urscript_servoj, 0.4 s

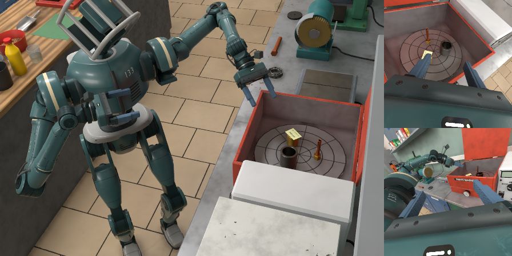R joints 46 32 -25 144 -94 54 9, 283 12 362, 8 99 -8, 99 -8 -7, 110. L joints 67 116 -55 131 -100 43 33, 404 447 281, 82 4 -57, 6 -100 0, 75. Torso joints 432. Camera 1398 -199 1254, -69 26 -68, 42 90 -8
servoj([0.8067, 0.5638, -0.4437, 2.5102, -1.6344, 0.9497, 0.1602]) # right
rq_move(0) # right
servoj([1.1635, 2.0238, -0.9680, 2.2847, -1.7400, 0.7545, 0.5681]) # left
rq_move(82) # left
set_torso([0.432])

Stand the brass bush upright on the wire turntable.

servoj([0.8070, 0.5644, -0.4434, 2.5108, -1.6347, 0.9498, 0.1611]) # right
servoj([1.1678, 2.0288, -0.9527, 2.3055, -1.7484, 0.7682, 0.5881]) # left
